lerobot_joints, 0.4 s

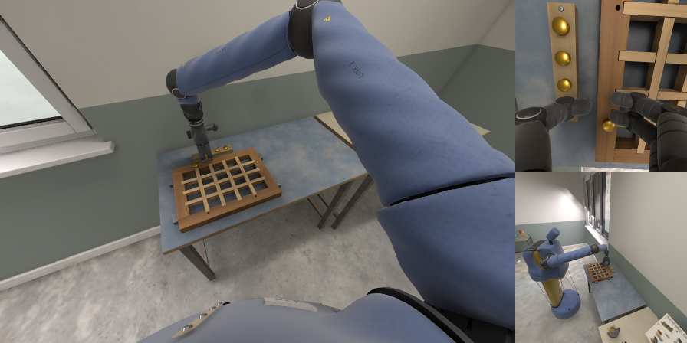R joints 107 -3 -118 81 -63 21 -23, 789 194 68, 0 1 -100, -95 -30 -1, 25, tips 0 -25 160, 15 23 160, -15 23 160. Torso joints 629. Base. Head -5 47. Camera 136 -8 644, 67 -6 -74, -8 -100 0
{"j1.pos": 107.4, "j2.pos": -2.7, "j3.pos": -118.1, "j4.pos": 81.2, "j5.pos": -63.3, "j6.pos": 20.9, "j7.pos": -23.0, "grip.pos": 17, "thumb_x.pos": 0.0, "thumb_y.pos": -25.2, "thumb_z.pos": 159.8, "index_x.pos": 15.2, "index_y.pos": 22.5, "index_z.pos": 159.7, "middle_x.pos": -15.2, "middle_y.pos": 23.0, "middle_z.pos": 160.3, "t1.pos": 629.2, "forward.pos": 0.0, "left.pos": 0.0, "turn_left.pos": 0.0, "pan.pos": -4.9, "tilt.pos": 47.2}

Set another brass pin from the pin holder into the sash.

{"j1.pos": 106.9, "j2.pos": -0.2, "j3.pos": -121.7, "j4.pos": 74.6, "j5.pos": -62.6, "j6.pos": 23.6, "j7.pos": -32.1, "grip.pos": 16, "thumb_x.pos": 0.0, "thumb_y.pos": -25.1, "thumb_z.pos": 159.2, "index_x.pos": 15.2, "index_y.pos": 22.1, "index_z.pos": 159.7, "middle_x.pos": -15.2, "middle_y.pos": 22.9, "middle_z.pos": 160.3, "t1.pos": 629.3, "forward.pos": 0.0, "left.pos": 0.1, "turn_left.pos": 0.0, "pan.pos": -4.8, "tilt.pos": 47.2}
